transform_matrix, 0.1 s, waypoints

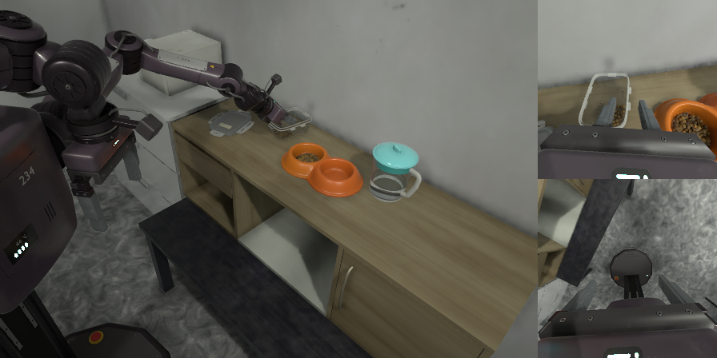R 307 21 1122, 0 0 -100, 0 -100 0, 110. L 495 738 878, 52 60 -61, 68 -72 -14, 40. Camera 621 -394 1537, -13 76 -63, 99 17 1
right matrix: 1.000 0.000 -0.001 0.307 0.000 -1.000 -0.002 0.021 -0.001 0.002 -1.000 1.122; gripper: 0.110
left matrix: 0.524 0.677 0.516 0.495 0.342 -0.722 0.601 0.738 0.780 -0.138 -0.610 0.878; gripper: 0.040

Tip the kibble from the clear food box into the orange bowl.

right matrix: 1.000 0.000 0.000 0.306 0.000 -1.000 -0.001 0.021 0.000 0.001 -1.000 1.121
left matrix: 0.535 0.669 0.516 0.508 0.339 -0.729 0.595 0.754 0.774 -0.143 -0.617 0.837
